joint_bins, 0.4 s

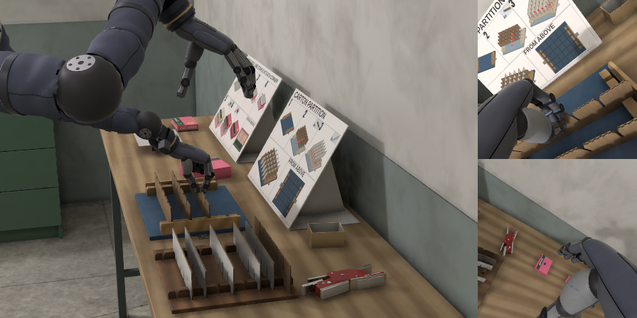R joints 87 27 -66 104 -123 101 -113, 557 -68 463, 0 0 -100, 100 0 0, 96, tips 15 -12 123, 21 106 124, 4 106 125, -13 107 122, -28 104 102. L joints 5 51 -17 80 30 -35 28, 534 502 69, 12 8 -99, -97 -21 -13, 0, tips 14 -41 124, 23 -53 125, 5 -54 125, -10 -43 56, -22 -41 51. Torso joints 854. Base. Camera 508 -1455 789, 6 95 -31, 100 -7 -1

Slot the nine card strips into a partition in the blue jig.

128 127 128 128 128 128 128 255 128 128 128 128 128 128 128 128 128 128 128 128 128 128 128 129 129 126 123 137 133 123 0 128 128 128 128 128 128 128 128 128 128 128 128 128 128 128 128 128 128 128
